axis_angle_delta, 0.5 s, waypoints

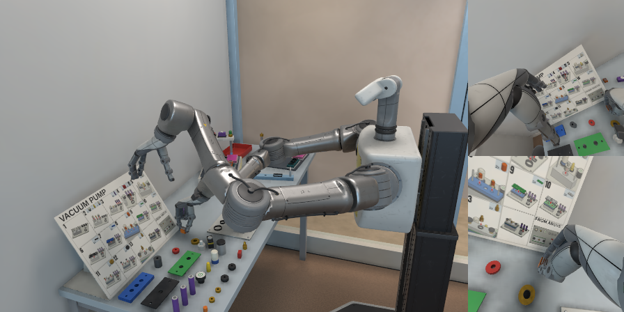R 748 148 820, 7 23 -97, 95 -31 0, 6, tips 16 35 134, 17 66 135, 7 47 73, -11 44 64. L 743 304 1112, 0 0 -100, -100 0 0, 104, tips 9 10 133, 25 -112 135, 6 -113 135, -11 -113 131. Base. Camera 144 1240 1583, 31 -88 -36, -95 -31 -5

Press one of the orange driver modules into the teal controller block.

right position: -4.3 -11.5 2.1; rotation: 0.03 0.03 1.00 29.4; gripper: 0.0; thumb: 0.4 3.5 -1.6; index: 0.7 -3.5 -1.7; middle: 0.0 0.1 -0.5; ring: 0.0 0.2 -0.3
left position: 0.0 -0.2 0.0; rotation: 0.99 0.10 -0.07 0.1
base: 0.0 0.0 0.0
